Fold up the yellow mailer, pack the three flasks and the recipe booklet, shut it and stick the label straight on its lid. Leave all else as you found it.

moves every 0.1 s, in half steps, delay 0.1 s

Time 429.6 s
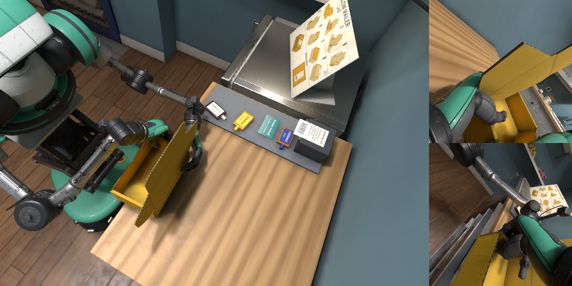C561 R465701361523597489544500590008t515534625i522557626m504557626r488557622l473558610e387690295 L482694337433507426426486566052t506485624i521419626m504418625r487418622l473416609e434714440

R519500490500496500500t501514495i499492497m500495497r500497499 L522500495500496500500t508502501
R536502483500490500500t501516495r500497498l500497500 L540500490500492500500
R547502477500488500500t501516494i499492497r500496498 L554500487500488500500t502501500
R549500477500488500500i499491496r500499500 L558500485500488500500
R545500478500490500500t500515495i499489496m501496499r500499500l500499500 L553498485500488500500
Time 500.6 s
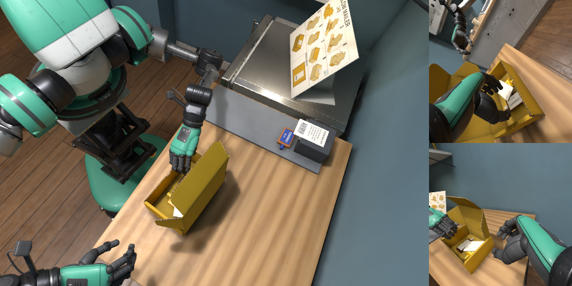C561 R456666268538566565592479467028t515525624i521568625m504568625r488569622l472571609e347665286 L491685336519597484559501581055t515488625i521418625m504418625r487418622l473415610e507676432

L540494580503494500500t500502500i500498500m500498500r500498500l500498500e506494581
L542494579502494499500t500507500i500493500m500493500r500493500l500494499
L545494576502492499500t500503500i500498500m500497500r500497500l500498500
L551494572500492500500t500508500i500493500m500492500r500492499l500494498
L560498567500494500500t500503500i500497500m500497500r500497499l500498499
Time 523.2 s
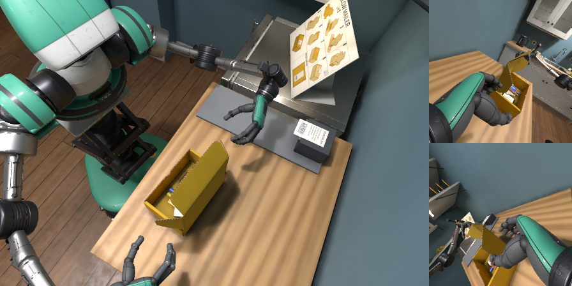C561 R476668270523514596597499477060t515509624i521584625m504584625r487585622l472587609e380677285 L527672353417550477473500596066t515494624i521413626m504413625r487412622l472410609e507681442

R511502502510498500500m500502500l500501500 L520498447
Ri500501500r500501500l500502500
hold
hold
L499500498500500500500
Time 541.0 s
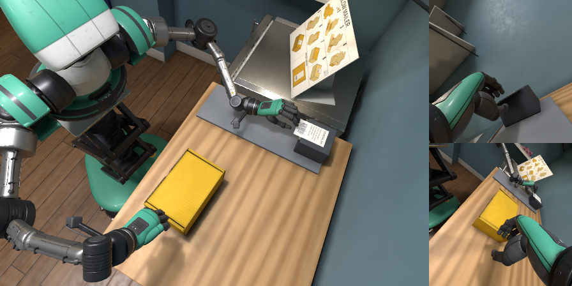C561 R467679281501600495555504583039t515520624i521574625m504574625r487575622l472577609e384664283 L585696375583542463462591518024t515473624i521434625m504434625r488433622l473431609e502677473

L523500490t500499501i500501501m500502501r500503500l500503500
L515500494t500497501i500503501m500504501r500506500l500505500
Lt500496500i500504500m500505500l500505500
Lt500495500i500507500m500506500r500506500l500505500
L498498501t500495500i500506500m500506500r500506500l500505500
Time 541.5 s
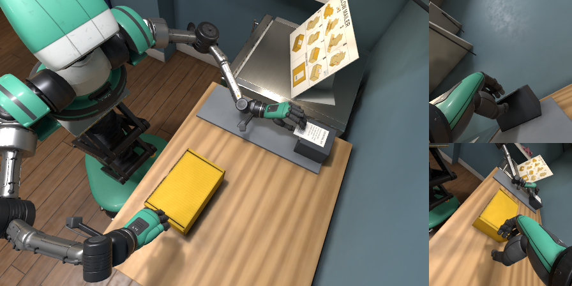C561 R467679281501600495555504583039t515520624i521574625m504574625r487575622l472577609e384664283 L590696373583542463461591518019t515470625i521436626m504437626r488438622l473435609e503677469

Lt500496500i500506500m500505500r500506500l500505500
Lt499495500i500507500m500506500r500506500l500505500
Lt499495500i500507500m500506500r500506500l500505500
Lt500495500i500504500m500501500l500505500
Lt500495500i500501499m500499499r500500499l500505500
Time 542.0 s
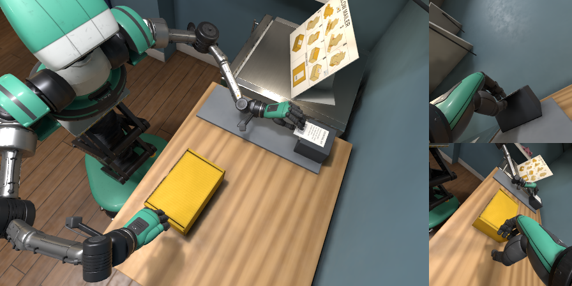C561 R467679281501600495555503583039t515520624i521574625m504574625r487575622l472577609e384664283 L590696373583542463462591518004t515463625i521445627m504445626r487446622l473443609e503677469

R500500500 Li500503499m500503499r500502499l500504500
Lt502485494i500512496m500508497r501504498l500505500
Lt503473486i499521491m501512495r501505498
Lt505464479i498525488m501513493r501507497
Lt505466480
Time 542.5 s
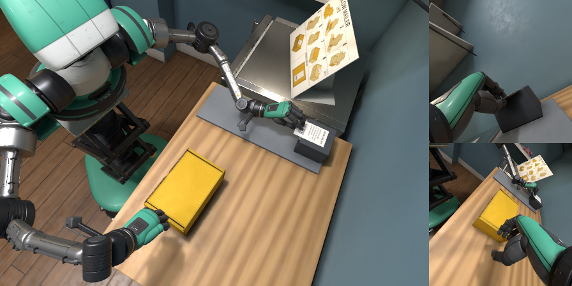C561 R467679281501600495555503583039t515520624i521574625m504574625r487575622l472577609e384664283 L590696373583542463462591518000t515459624i521446626m503446626r487447622l472449610e503677469

L498504501t505467481m501513493
L500492500
L500478500
L500464500
L500456500l501502499
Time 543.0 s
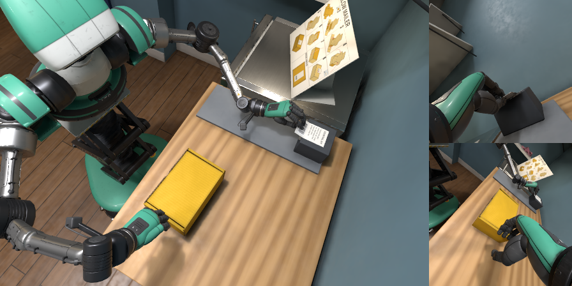C561 R467679281501600495555504583039t515520624i521574625m504574625r487575622l472577609e384664283 L590693373583542463462591518000t515457623i520448626m503447625r487448622l472451610e503677469

L498448501
L497444502
L492438503t505470483i498524488e501474512
L489432506e499470516
L477432502e499474516
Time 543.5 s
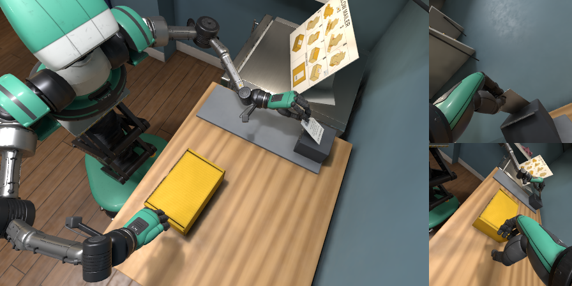C561 R467679281501600495555504583039t515520624i521574625m504574625r487575622l472577609e384664283 L590681373583542463462591518000t515456623i520447626m503447625r488454619l473452609e504672472

L465438494
L444464472501502502500
L422484453502502503500
L412496443504502502500
L412496443504502502500e512502469
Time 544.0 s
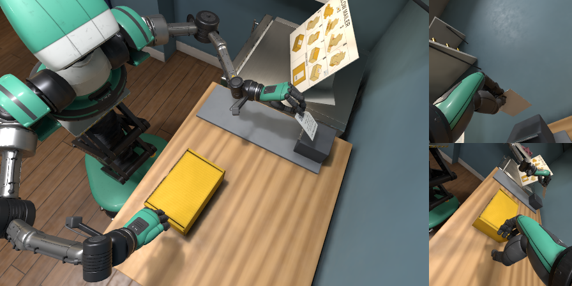C561 R467679281501600495555504583039t515520624i521574625m504574625r487575622l472577609e384664283 L577667368582543462461590519000t515456623i522448626m503447625r488454619l473452609e504668473

L412498443
L412496443501504502500
L412498443504504502500
L412496443504502502500e514510445
L412498443504502502500e512506436
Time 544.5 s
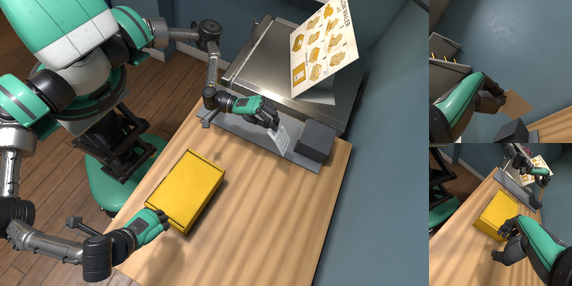C561 R467679281501600495555504583039t515520624i521574625m504574625r487575622l472577609e384664283 L553666353581545462460589522000t515456623i522448626m503447625r488454619l473452609e507671462

L412498443504504502500
L412496443t504470484i497525488m502513493
L412498443502502503500
L412496443504502502500e498506417
L411496444504502502500e492500413
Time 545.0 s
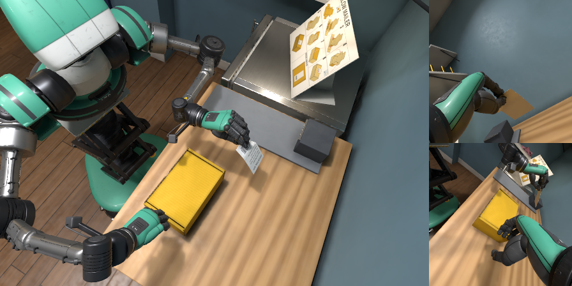C561 R467679281501600495555504583039t515520624i521574625m504574625r487575622l472577609e384664283 L529665337579548461459588525000t516457623i521448626m509447625r488454619l473452609e509675443

L411496444503504500500e485502414
L414496445503504500500e480504413
L414496445502502503500e473502410
L412496443502502503500e466500411
L411494444503504500500e460496413
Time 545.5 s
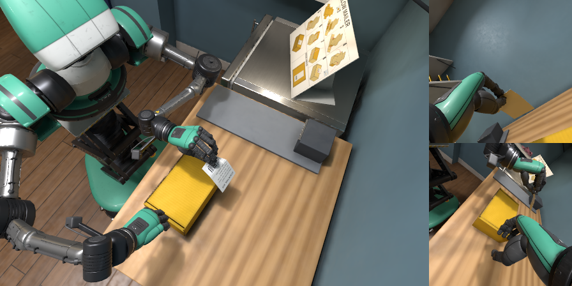C561 R467679281501600495555504583039t515520624i521574625m504574625r487575622l472577609e384664283 L508664323577549460459587528000t516457623i521449626m509448625r488454619l473452609e504675419

L416498448503504500500e457496422
L449498468501502502500
L483498490t505469483i497523488m496514492
hold
hold
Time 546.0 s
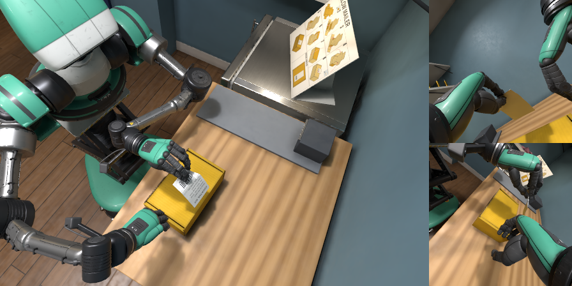C561 R467679280501600495555503583039t515520624i521574625m504574625r487575622l472577609e384664283 L489663311576551460458586530000t516457623i521449626m508448625r488454619l473452609e496674403

L492520503497498500500
L481540504494496499500
L476550505493494498500
L479546506493494498500
L488528504
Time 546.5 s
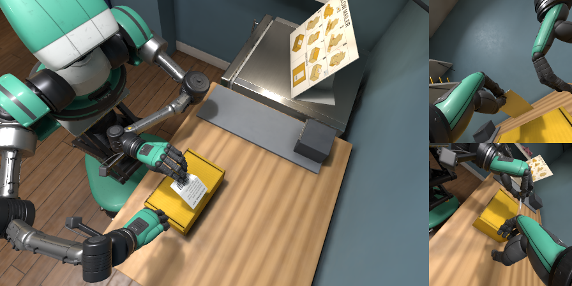C561 R467679281501600495555503583039t515520624i521574625m504574625r487575622l472577609e384664283 L486671312577549460458587526000t516457623i522449626m507447626r488454619l473452609e494679402

hold
hold
hold
L490514507
L481530512e488534504
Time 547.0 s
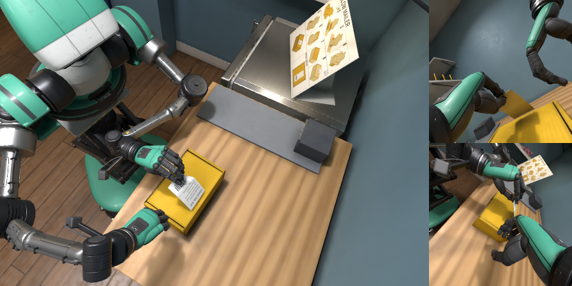C561 R467679281501600495555504583039t515520624i521574625m504574625r487575622l472577609e384664283 L484674313578548460458588524000t516457623i522449626m507447626r488454619l473452609e493681402

L480536513t506470483m498515491e482550509
L482536513e478550511
L486538511e480548513
L487540510e478548514
L492542506e478546517
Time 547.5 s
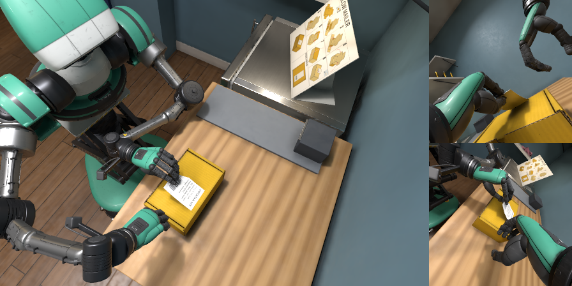C561 R467679281501600495555503583039t515520624i521574625m504574625r487575622l472577609e384664283 L479683316578548460458588524000t516457623i522449626m506447625r488454619l473452609e488692404

L495538504e478540517
L497524502e486524511
L501512502
L503504500t506470484m499513492r501505498
hold
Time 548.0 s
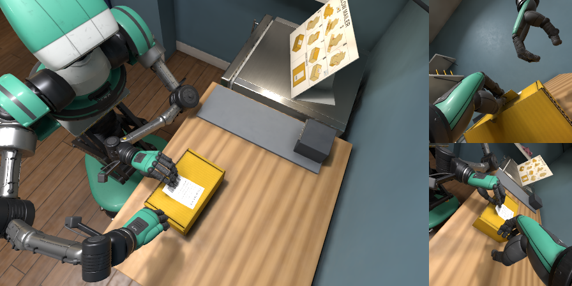C561 R467679281501600495555503583039t515520624i521574625m504574625r487575622l472577609e384664283 L477691317578548460459588524000t516457623i522448626m506448625r488451621l473452609e484700407

hold
L503492500m497515491
L503486500e494506502
L504488505500504500500m498514492r501505498e496514511
L504494509500508500500m501510495r500503499e503514520
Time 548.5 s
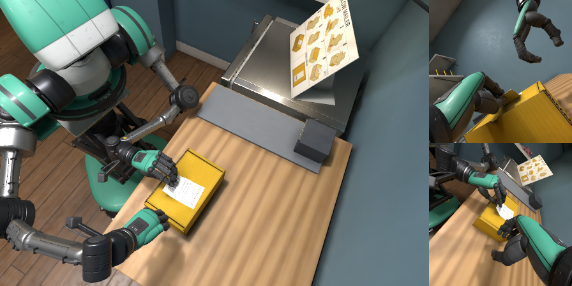C561 R467679281501600495555503583039t515520624i521574625m504574625r487575622l472577609e384664283 L478689317578548460458588524000t516457623i522449626m504449625r488454620l473452609e484701407

L506498511500508500500
L504498509498508501500
L503500508498510501500
L505502506500510500500
L505510506t504470484
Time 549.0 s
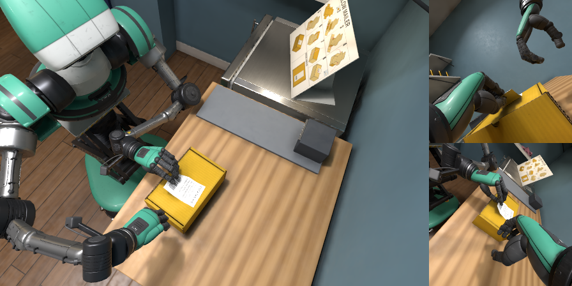C561 R467679281501600495555503583039t515520624i521574625m504574625r487575622l472577609e384664283 L478688319575548454460588527000t517457623i522448626m503449625r488456619l473452609e486703413

L502516503
L502514499
hold
L503506500t503471485r502505498
hold
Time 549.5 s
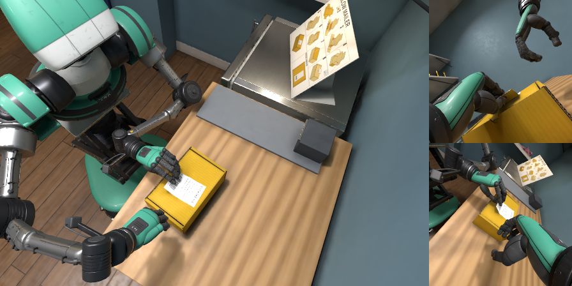C561 R467679281501600495555503583039t515520624i521574625m504574625r487575622l472577609e384664283 L479690319574548453461588528000t517457623i522448626m503449625r487453620l473452609e487703415

R504502505
R520510527503502500500
R540522553506506501500
R544528562507508502500
R539530556506508501500 Li497524488r500506496
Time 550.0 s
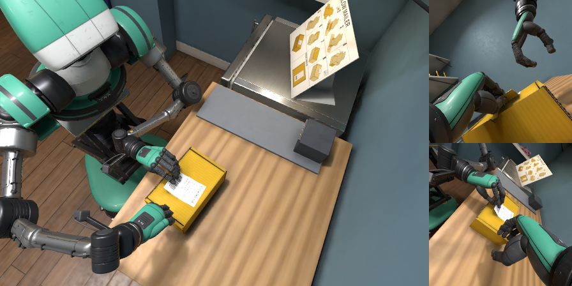C561 R471681287501600497557502582039t515520624i521574625m504574625r487575622l472577609e386666284 L479690320574548453461588528000t517457623i522448626m503449625r489453621l473452609e487703415

R525530534e505510504
R510528513
R502526503
R500528500 Lt503472485i498524487r502507497
R500516500
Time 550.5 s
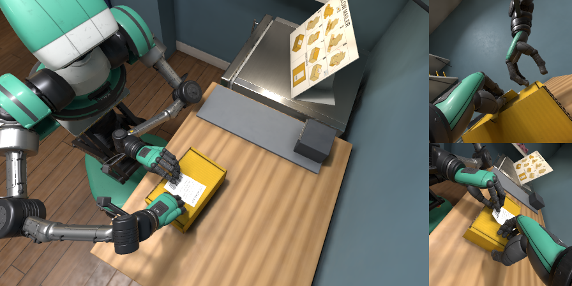C561 R476689295500600500560500580039t515520624i521574625m504574625r487575622l472577609e387669285 L479690320574548453461588528000t516457623i521448626m503449625r487453620l473452609e487703415

L504502499
Rm500500501 L506496498t502472486m502509495r503508496
L509488498
R500508497500500503500m500501501 L510482497
L512482496m500510495r500504497
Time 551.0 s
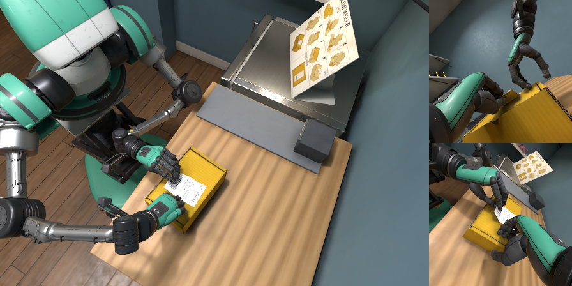C561 R477691295501600500560499580038t515520624i521573625m504573625r487575622l472577609e387670285 L479689319574548453461588529000t516458623i521449626m505449625r489456620l473452609e487702415

L512482496t501471485r499500499
L512482496t502471485i497524487m500511494r498495503
L506488495
R499508498i500501500
Lm500512493r500501500
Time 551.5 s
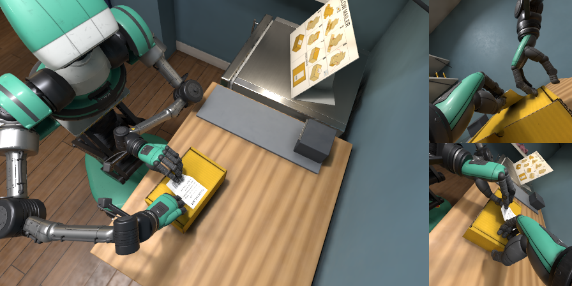C561 R477691295501600500559499580038t515520624i521573625m504573625r487575622l472577609e387670285 L481685319574548453461587528000t516458623i522449626m505448625r488456619l473452609e488701414

Ri500502500
Rm500502502 L502498499
Ri501502501 L506486495
L513474490
L514470489e510482490
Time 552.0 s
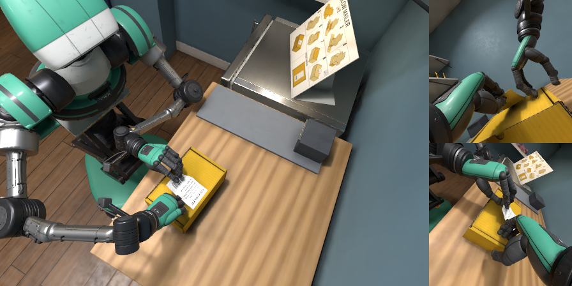C561 R477691295501600500559499580039t515520624i521575625m504573625r487575622l472577609e387670285 L482683318574548453461588528000t516458623i522449626m503448625r488457619l473452609e488701414

Ri500499500 L514468489e512482489
Rm499503501 L513466490e507486490
L511466492e506486491
L506466495
L502468496
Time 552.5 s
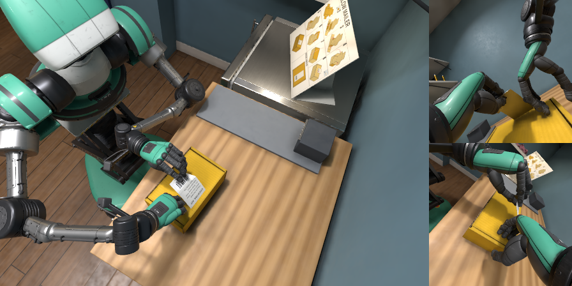C561 R477690295501600500560499580039t515520624i521575626m504573625r487575622l472577609e387670285 L485675315574548453461588528000t516458623i522449626m503448625r488457619l473452609e490696411

Ri500499499 L500478497
hold
hold
Rm500503502
hold
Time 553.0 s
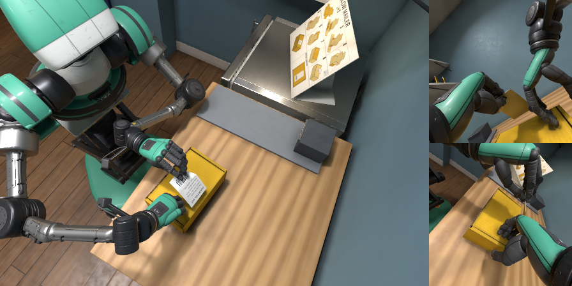C561 R476691295501600500559499580038t515520624i521574625m504573625r487575622l472577609e387670285 L486670315574548453461588528000t516458623i522449626m503448625r488457619l473452609e490695409

Rm500504502 Le516478498
Le528456497
L500498500e529446496
L500498500500500500500e526446495
Le518460497
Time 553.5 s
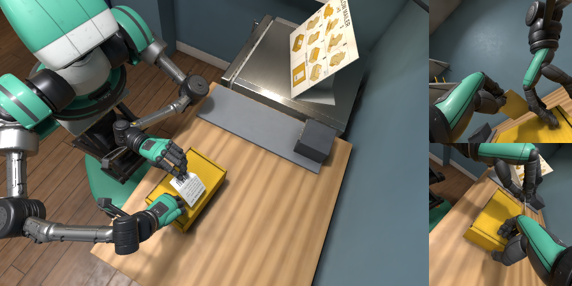C561 R476690295501600500559499580038t515520624i521574625m504573625r487575622l472577609e387670285 L486670315574548453461588528000t516458623i522449626m503448625r488457619l473452609e494687409

L502500499
Lt502472485i497524487m502512492
hold
Rm500504502
hold
